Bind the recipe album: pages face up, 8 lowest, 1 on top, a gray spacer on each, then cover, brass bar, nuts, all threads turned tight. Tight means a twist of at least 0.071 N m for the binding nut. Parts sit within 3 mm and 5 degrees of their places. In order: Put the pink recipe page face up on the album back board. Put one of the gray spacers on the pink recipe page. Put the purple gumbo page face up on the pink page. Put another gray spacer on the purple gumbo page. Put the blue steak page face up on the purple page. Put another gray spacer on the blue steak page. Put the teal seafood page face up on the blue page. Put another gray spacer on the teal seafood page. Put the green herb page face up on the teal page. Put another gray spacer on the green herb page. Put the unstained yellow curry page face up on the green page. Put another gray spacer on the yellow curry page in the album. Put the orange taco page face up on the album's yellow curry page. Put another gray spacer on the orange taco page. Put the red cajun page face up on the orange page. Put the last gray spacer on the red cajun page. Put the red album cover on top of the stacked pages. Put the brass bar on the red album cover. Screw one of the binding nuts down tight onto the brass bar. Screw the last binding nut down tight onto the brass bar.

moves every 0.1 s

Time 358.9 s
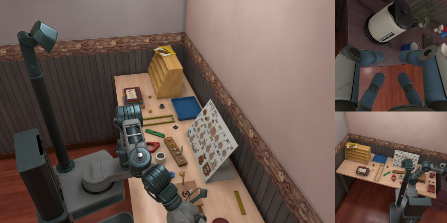C538 R534717356556572460455486412044t500469657i531500657m500532657r468500657e468661446

R542521516501485511500
R548524522501482512500
R553527529500481513500
R556529537500479514500
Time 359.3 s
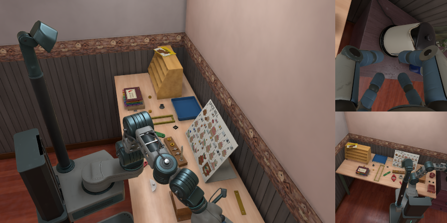C538 R554727365551582475481482404044t500469657i531500657m500532657r468500657e478666438

R557531545500477514500
R555532552500476515500
R552533560499476515500
R548532566499476514500e541519507
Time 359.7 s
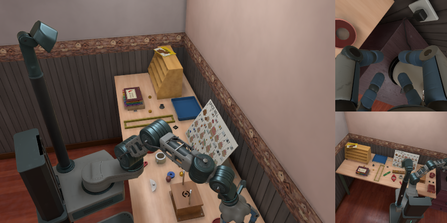C538 R577741386537592490519482403044t500469657i531500657m500532657r468500657e495674436

R541531570499476514500e539520512
R533530571499476513500e537521516
R527528572499477512500e533522520
R519525569499480511500e529521522
